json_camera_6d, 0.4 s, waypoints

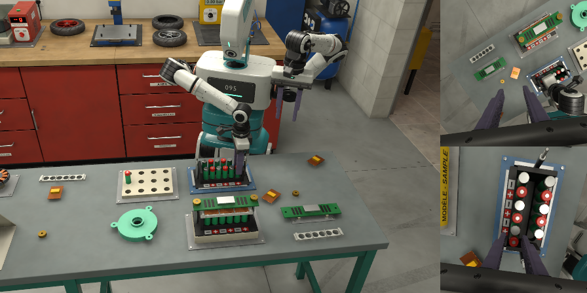R 72 87 1638, -4 81 58, -15 -58 80, 36. L 223 -105 1364, -4 81 58, -97 -17 17, 44. Base. Camera 1094, 4 -81 -58
{"right": {"position": [0.072, 0.087, 1.638], "rotation": [-0.988, 0.055, -0.141, -0.147, -0.581, 0.800], "gripper": 0.036}, "left": {"position": [0.223, -0.105, 1.364], "rotation": [-0.232, 0.558, -0.797, -0.972, -0.167, 0.166], "gripper": 0.044}, "base": [0.000, 0.000, 0.000]}

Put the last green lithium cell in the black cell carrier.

{"right": {"position": [0.042, 0.044, 1.603], "rotation": [-0.987, 0.065, -0.145, -0.156, -0.579, 0.800], "gripper": 0.036}, "left": {"position": [0.251, -0.045, 1.362], "rotation": [-0.422, 0.513, -0.748, -0.906, -0.275, 0.323], "gripper": 0.044}, "base": [0.000, 0.000, 0.000]}
